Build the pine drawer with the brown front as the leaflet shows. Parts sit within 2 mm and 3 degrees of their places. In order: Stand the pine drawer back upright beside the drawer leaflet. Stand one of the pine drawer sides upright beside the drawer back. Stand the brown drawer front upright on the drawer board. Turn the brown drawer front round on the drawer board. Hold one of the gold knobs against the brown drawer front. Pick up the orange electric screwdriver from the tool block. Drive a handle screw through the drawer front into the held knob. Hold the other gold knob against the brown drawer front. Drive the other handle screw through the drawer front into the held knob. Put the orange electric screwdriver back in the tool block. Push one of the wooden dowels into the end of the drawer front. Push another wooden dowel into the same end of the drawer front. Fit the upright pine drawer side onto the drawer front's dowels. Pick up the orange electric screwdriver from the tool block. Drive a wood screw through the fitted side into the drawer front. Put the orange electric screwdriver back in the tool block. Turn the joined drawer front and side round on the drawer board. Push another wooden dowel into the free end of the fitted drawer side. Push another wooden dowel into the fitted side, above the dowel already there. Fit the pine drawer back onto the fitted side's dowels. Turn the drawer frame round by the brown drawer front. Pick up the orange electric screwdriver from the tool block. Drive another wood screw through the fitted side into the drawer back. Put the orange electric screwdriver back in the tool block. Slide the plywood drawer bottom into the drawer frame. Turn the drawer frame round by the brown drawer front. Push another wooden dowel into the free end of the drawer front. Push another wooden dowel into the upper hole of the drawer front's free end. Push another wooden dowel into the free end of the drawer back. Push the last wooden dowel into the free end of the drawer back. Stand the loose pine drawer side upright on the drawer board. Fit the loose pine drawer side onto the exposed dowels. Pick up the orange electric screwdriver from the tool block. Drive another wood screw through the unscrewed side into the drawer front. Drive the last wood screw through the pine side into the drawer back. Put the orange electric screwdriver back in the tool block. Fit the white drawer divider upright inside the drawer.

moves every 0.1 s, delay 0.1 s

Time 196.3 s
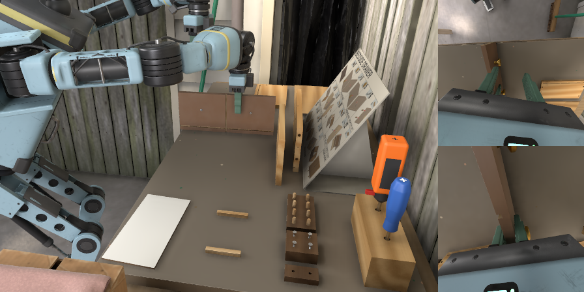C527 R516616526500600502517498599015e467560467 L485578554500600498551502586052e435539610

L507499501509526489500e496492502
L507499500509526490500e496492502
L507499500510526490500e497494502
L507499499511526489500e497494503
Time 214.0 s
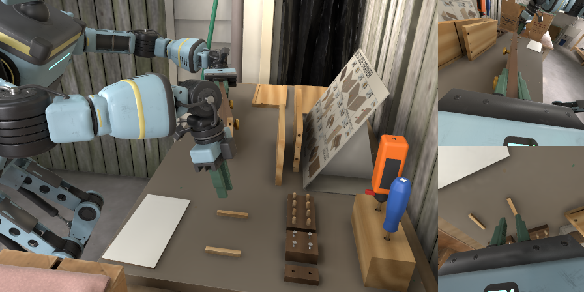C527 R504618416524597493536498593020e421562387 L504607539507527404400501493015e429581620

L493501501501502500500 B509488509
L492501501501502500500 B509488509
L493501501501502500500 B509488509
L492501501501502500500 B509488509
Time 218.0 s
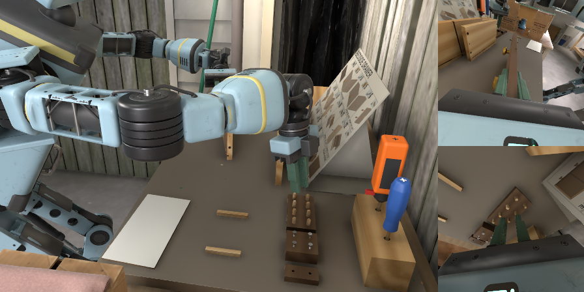C527 R544618420514598486575499566020e474561381 L504607538507527404400500493015e427580612

R499499508499528501500
R500500509499528500500
R500500508499528500500e508496518
R499500508498528500500e507497518
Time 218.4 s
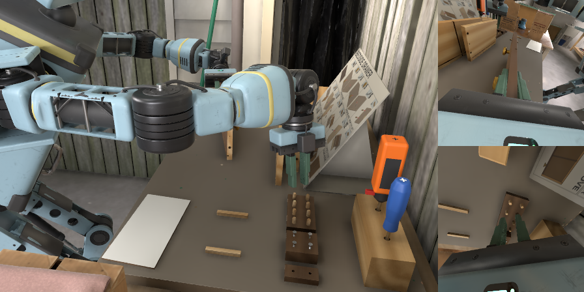C527 R544618423506598481595500530020e478561389 L504607538506527404400500493015e427580612

R499498508497528499500e507500518
R499501508497527499500e507503518
R500511506498521499500e505505514
R500520504499514500500
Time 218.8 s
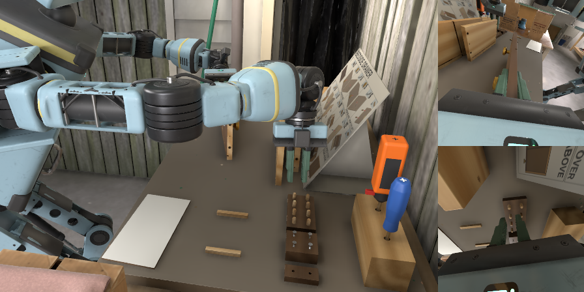C527 R544618427497597476600500490020e481561396 L504607538506527404400500493015e427580612

R500515502499507500500
R500505501
hold
hold
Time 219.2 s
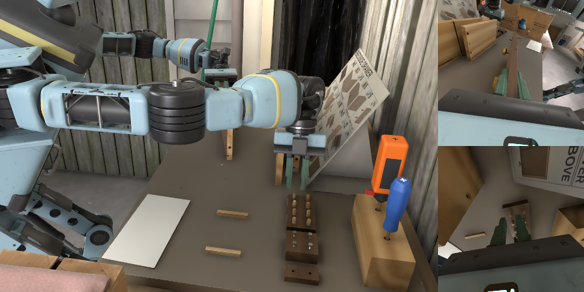C527 R544623427495597475598500481020e482563399 L504607538506527404400500493015e427580612

R500507500
R499513500501500500500
R499514499
R500510499
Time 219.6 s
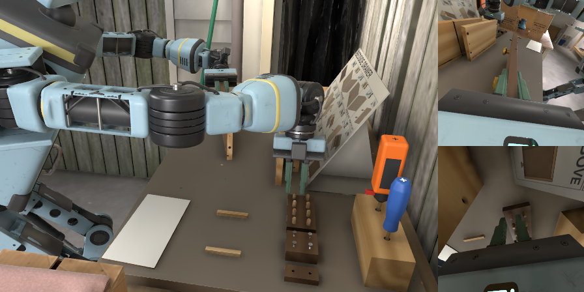C527 R544627427495597476598500481020e482565399 L504607538506527404400500493015e427580612

hold
hold
hold
hold
R500500500500500500480
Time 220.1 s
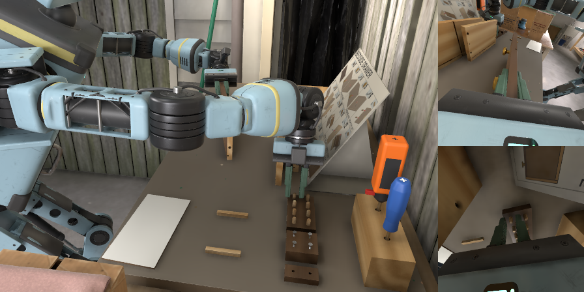C527 R544629427495597476598500481020e482566399 L504607538506527404400500493015e427580612

hold
hold
hold
R500498500
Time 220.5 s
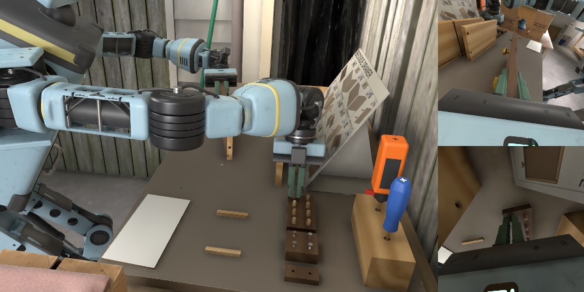C527 R544629427495597476598500481006e482566399 L504607538506527404400500493015e427580612

R500486500
R499472502502500500500
R492467509512498501500
R486469516523497502500e489491471
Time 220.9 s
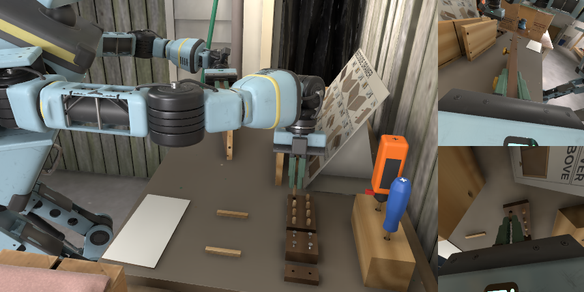C527 R543621428495598479598501482006e482564398 L504607538506527404400500494015e427580612

R482472520529496502500e487496467
R480476524530495502500e484503467
R477483528531496501500e484509468
R473491530531496501500
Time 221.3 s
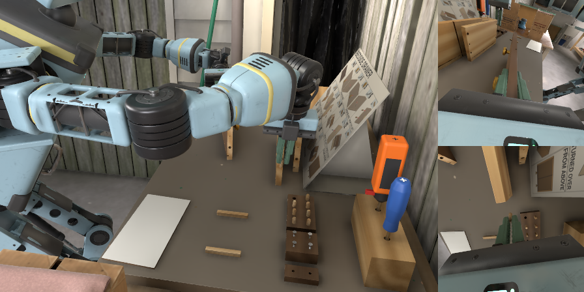C527 R536609438494598520599508490006e477562386 L504607539506527404400501493015e427580612

R470494531531496501500
R470496532531496500500
R470498532531496499500
R471501530531497498500
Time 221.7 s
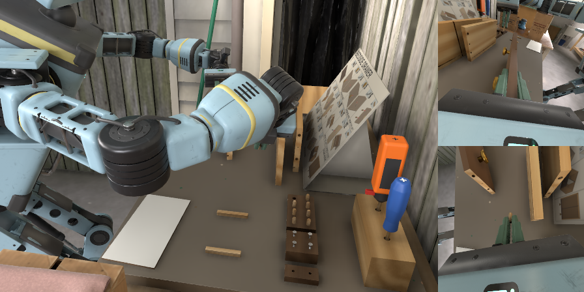C527 R523607451492580560600510500006e469569373 L504607539507527404400500493015e427580612

R473512528531497498500
R477524524531498498500e479533486
R482534520530499498500e481538493
R486538516527500497500e484543501
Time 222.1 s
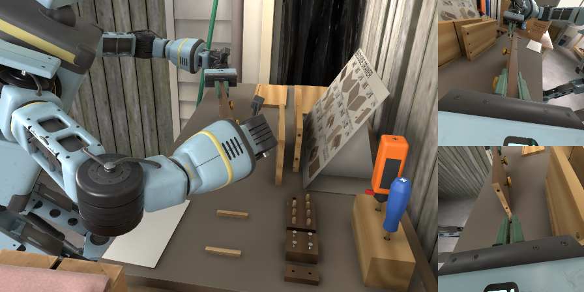C527 R513613462492547588600505506006e460582365 L504607539507527404400500493015e427580612

R489530519519500498500e492536508
R493517521511500499500e500523511
R497506515
hold
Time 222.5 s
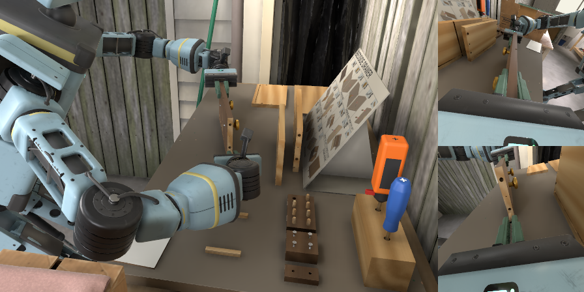C527 R509624470493524597600500507006e456596367 L504607538507527404400500493015e427580612

hold
hold
R499501504
R499501508
R498501509
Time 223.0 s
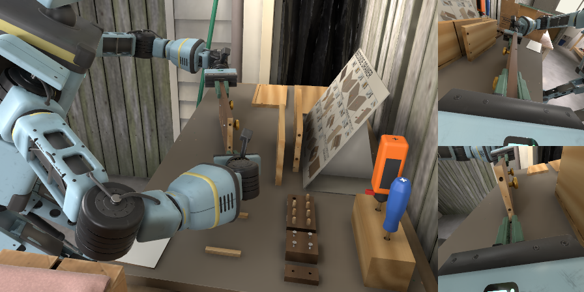C527 R509624471493524597600500507006e456597368 L504607538506527404400500493015e427580612

R498500509500501500500
R499500507
R500500505
R500500504
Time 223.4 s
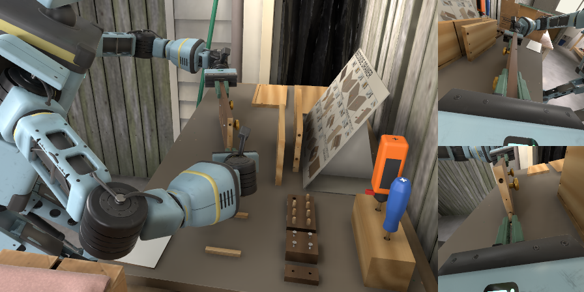C527 R509624475494524597600500506006e457598370 L504607538506527404400500493015e427580612

R500501503
R499501504
R499500505
hold
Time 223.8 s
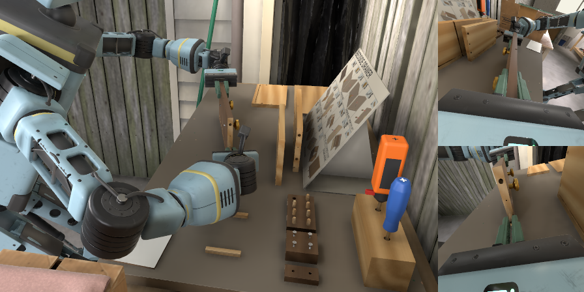C527 R509624476494524597600500506006e458598370 L504607539507527404400500493015e427580612

hold
R499500503
hold
R499500502500500500510
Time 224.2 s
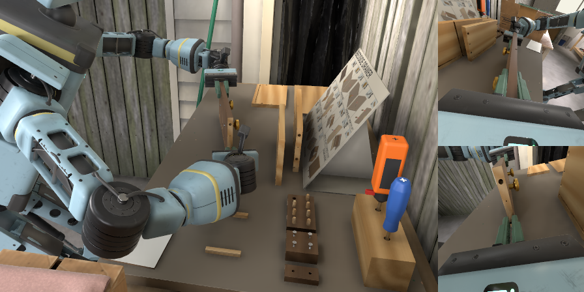C527 R509624476494524597600500506006e458598370 L504607539507527404400501493015e427580612

R500501502500500500507
R500500501
hold
R500499498
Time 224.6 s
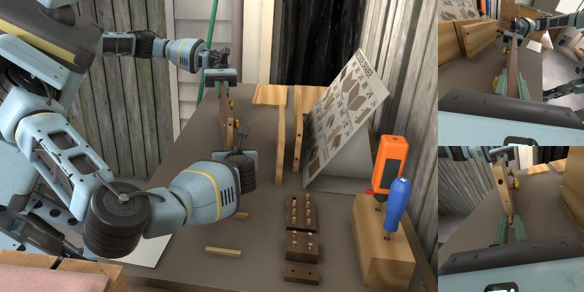C527 R509624477494524597600500506014e458598371 L504607539507527404400500493015e427580612

R501499494
R501500490
R500500488
R500500488
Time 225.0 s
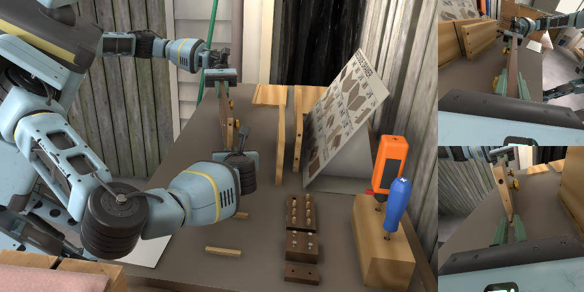C527 R509624475494524597600500506014e457598370 L504607539507527404400500493015e427580612

R500500493
R502500498499500500500
R506500501
R509500502
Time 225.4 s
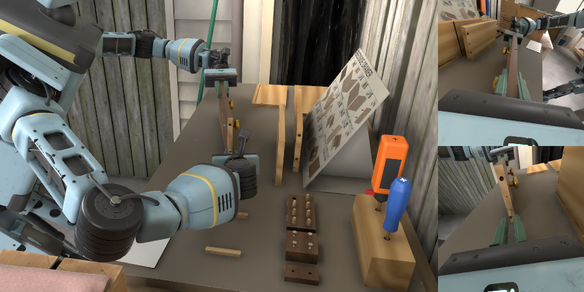C527 R509624472494525597600500506014e456597368 L504607539506527404400500493015e427580612

R507500503
R503500504
R500500506 L500500499
R499499507501500500500 L500500498
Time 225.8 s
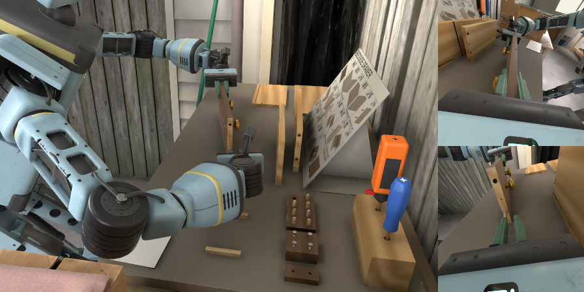C527 R512624473494525597600500506014e458598370 L504607539506527404400500493015e427580612

R498499507 L500500497
R498500510 L500500495
R497500512 L500500493499501500500
R497500513501499501500 L499500492
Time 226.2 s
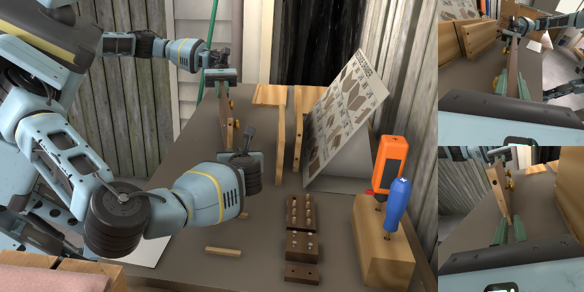C527 R512624475494525597600500506014e458598371 L504607539506527404400500493015e427580612

R496500514 L499500490
R496500515 L499500488
R496500517 L499500486
R495501519 L499501485498502500500
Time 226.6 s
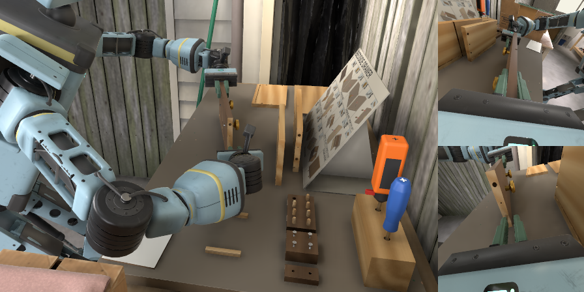C527 R511623476494524597600501506014e459599372 L504606539506527404400501494015e428580612

R495502520 L498501483
R494502522 L498501481
R494502523502500500500 L498502480
R493503524 L498503479
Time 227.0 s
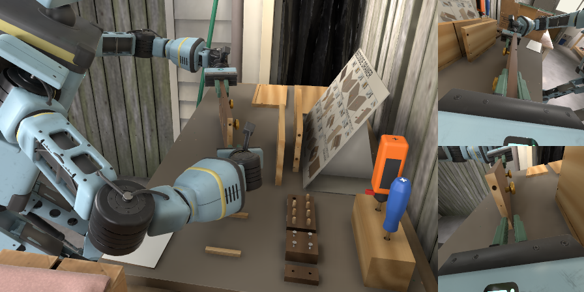C527 R511623478494524597600500506014e460599373 L504606538506528404400501494015e428580612

R494503523 L498503479
R493503522501499501500
hold
hold
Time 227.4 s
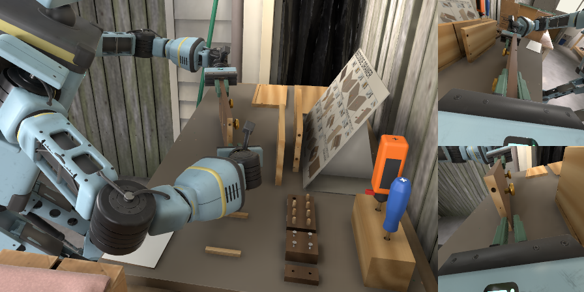C527 R512623479494524597600500506013e460599374 L504605538506528404400501494015e428580612

R495504508500500500507e502500502 L499504491498501501500
R498505494499500500500e498497496 L500505501498500501500
R501503477e492495488 L502504503499499500500
R503497461e486491480
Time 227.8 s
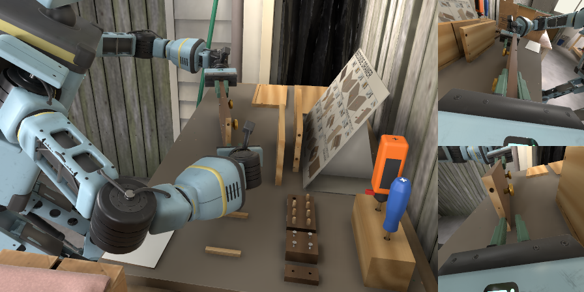C527 R511623478493525597600500507020e460598373 L504606538505526404400500495015e428581612

R504491451e483490477
R505489450498500500500e483490479
R510490451490501501500e488483482
R515492454483502501500e495475486
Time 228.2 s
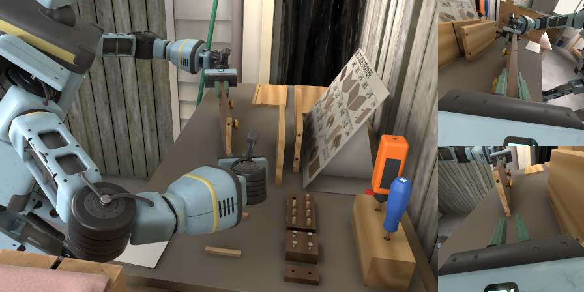C527 R513620459494526596600500506020e453594364 L504606538505525403400500494015e428581612

R518496463476503501500
R519501473472504502500
R520502480471504501500
R520502482470504501500
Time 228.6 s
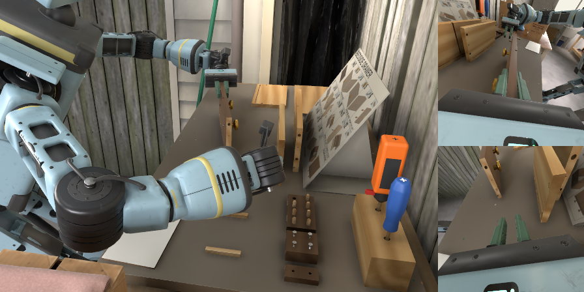C527 R519618443497555583600504501020e454584361 L504606538506526403400500494015e428581612

R521502482470504501500
R520501482470504502500
R519501482470504502500
R519499481470504501500
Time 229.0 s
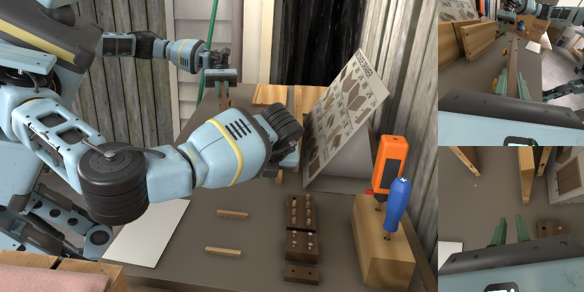C527 R528619435498585553600506494020e463577367 L504606538506526403400500494015e428581612

R519499481470503501500e523481528
R519498481470503501500e523478531
R519497481470504501500e523480535
R518499482472504501500e519486535
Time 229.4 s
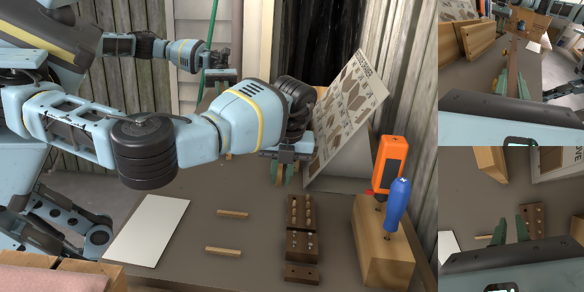C527 R536619427498599511599504486020e473569379 L504606538506526404400500494015e428581612

R514509486478503501500
R509518490484501501500 L500501501501499500500
R504516494491500501500
hold
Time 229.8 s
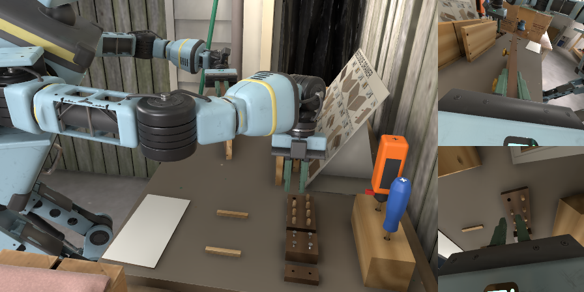C527 R542622420496597478598500481020e479566391 L504606538506526404400500494015e428580612

hold
hold
hold
R500508501
R500514501
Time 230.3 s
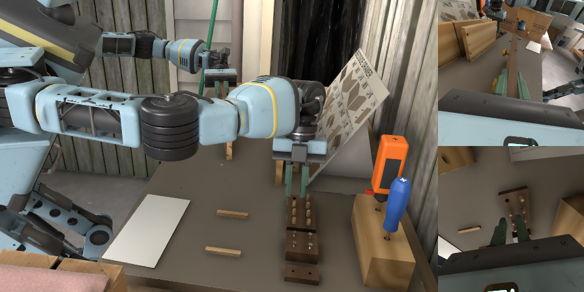C527 R542623420495597476598500481020e480567392 L504606538506526404400501494015e427581612

R500514500
R501510500
hold
R500502501
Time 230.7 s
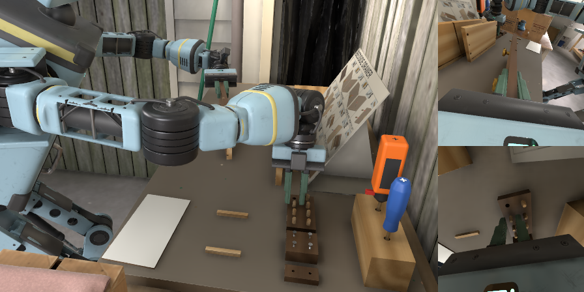C527 R542628420495597476598500481020e480569393 L504606538506526404400500494015e427581612

hold
R500500500
R500500500500500500480
hold
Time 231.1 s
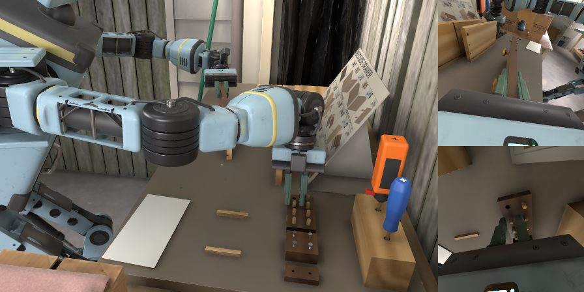C527 R542629420495597476598500481020e480569393 L504606538506526404400500493015e427581612

hold
hold
R500497500
R500485500
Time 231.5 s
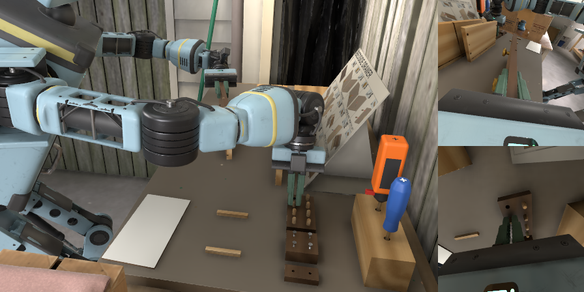C527 R542629420495597476598500481006e480569393 L504606538506526404400500493015e427581612

R499474502502500500500
R492479513512499500500
R483490525523497499500e488500472
R479495531529496499500e484504467
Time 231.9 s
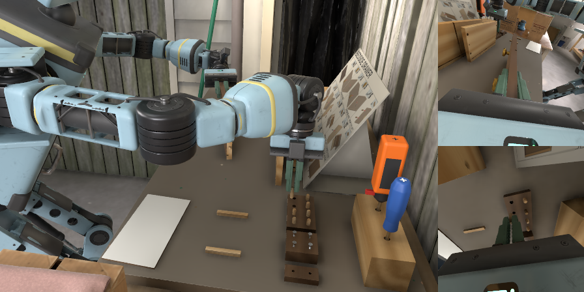C527 R540621424496599487598501483006e479567390 L504607538506526404400500493015e427581612

R478493533530496499500
R479493533530496499500
R479493533530496499500
R478492532530497499500
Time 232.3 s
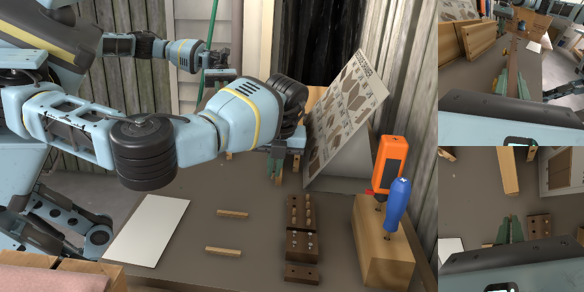C527 R531618437499596529599505490006e472570377 L504607538506526404400500493015e427581612

R478491532530497499500
R478491532530496499500
R478490531531496499500
R478489530531496499500
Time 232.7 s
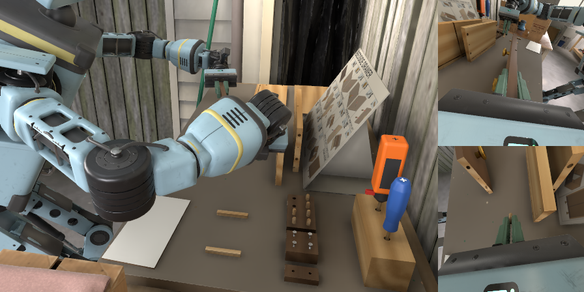C527 R522614451498574567600505497006e464577368 L504607538506526404400500493015e427581612

R478488530530496498500e485518490
R478488529530496498500
R479488528528496499500
R484492528520497500500
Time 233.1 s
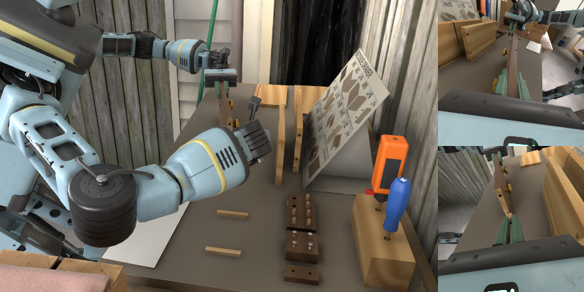C527 R512608463496539592600502504006e457586364 L504607538506526404400500493015e427581612

R490496526511499500500
R496498517505500500500
hold
R500500500
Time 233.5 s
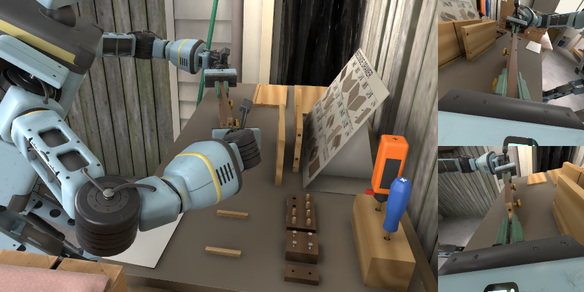C527 R509606472494525597600501506006e457593366 L504607538506526404400500493015e427581612

hold
R500501501
R500501503
R499501506
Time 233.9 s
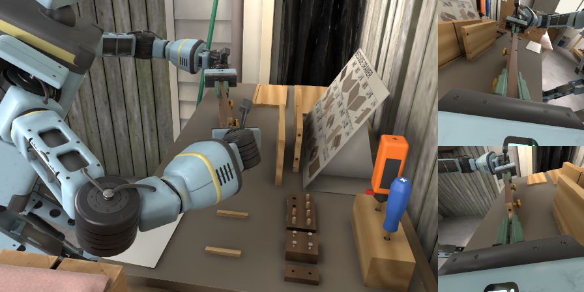C527 R509607472494525597600501506006e457593366 L504607538506526404400500493015e427581612

R499500508
R499500508
R499500507 L501500500
R500500505
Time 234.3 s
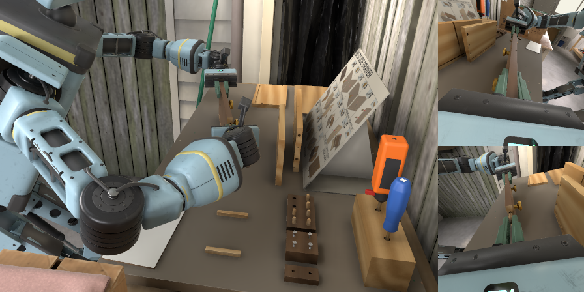C527 R508607475494525597600501506006e458593368 L504607538506526404400500493015e427581612

R500500504
R500501504
R499502505
R499501505
